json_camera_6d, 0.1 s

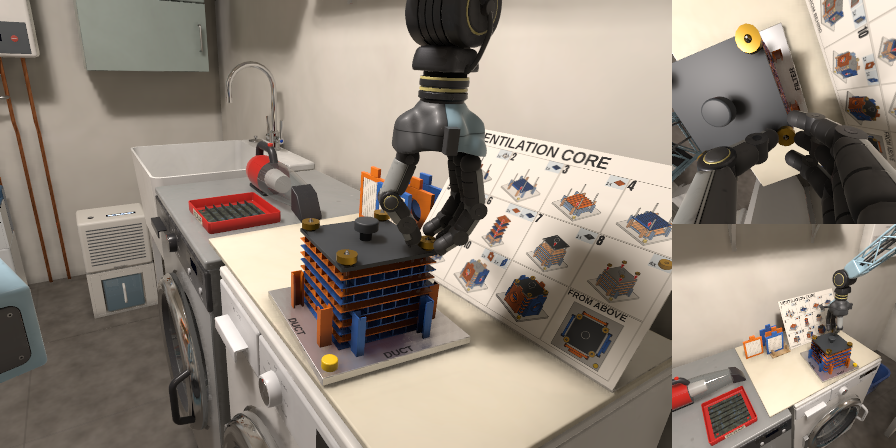R 126 10 610, -3 93 36, 100 1 5, 20, tips 0 -19 175, 30 12 176, 0 24 179, -30 13 176. Base. Camera 402, 3 -93 -36
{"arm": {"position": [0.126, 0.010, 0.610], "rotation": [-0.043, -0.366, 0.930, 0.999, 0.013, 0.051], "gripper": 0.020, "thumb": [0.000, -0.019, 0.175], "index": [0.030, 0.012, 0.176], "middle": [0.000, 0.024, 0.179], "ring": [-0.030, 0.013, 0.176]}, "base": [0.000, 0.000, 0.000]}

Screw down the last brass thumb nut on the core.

{"arm": {"position": [0.126, 0.010, 0.611], "rotation": [0.367, -0.329, 0.870, 0.930, 0.158, -0.333], "gripper": 0.005, "thumb": [0.000, -0.011, 0.172], "index": [0.030, 0.013, 0.176], "middle": [0.000, 0.010, 0.175], "ring": [-0.030, 0.014, 0.176]}, "base": [0.000, 0.000, 0.000]}
